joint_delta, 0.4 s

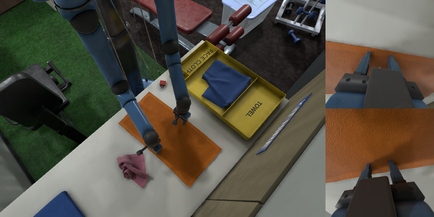R joints 13 17 70 0 -87 -106, 523 -315 16, 0 0 -100, 100 6 0, 51. L joints -33 28 53 2 -79 126, 509 -71 16, 1 -4 -100, 100 6 0, 52. Torso joints 763. Base. Camera 783 -437 1206, -31 26 -91, 70 71 -4

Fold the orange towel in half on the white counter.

R500502488501507500494 L500508480500507500493 T499
